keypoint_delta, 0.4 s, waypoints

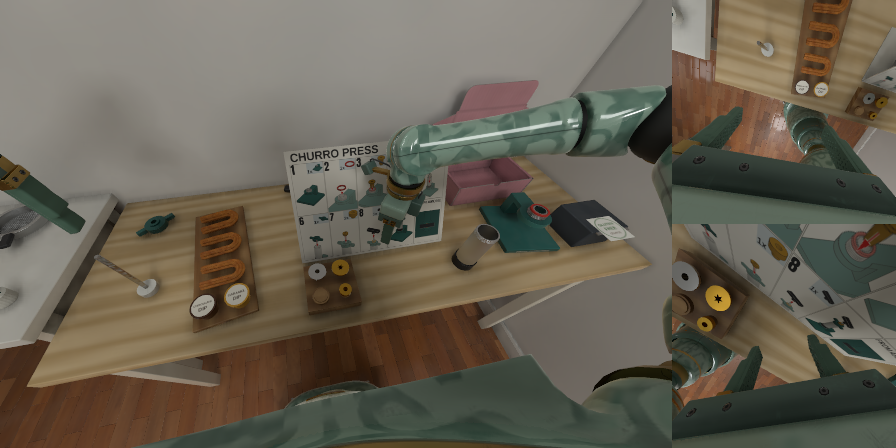R 132 424 326, 1 100 -1, 49 0 87, 64. L -377 208 155, 0 100 0, 97 0 25, 110. Base. Camera 1367, 0 78 62, 100 0 0

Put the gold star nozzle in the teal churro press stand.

R381552447500500498496500501 L500500500 B500500500
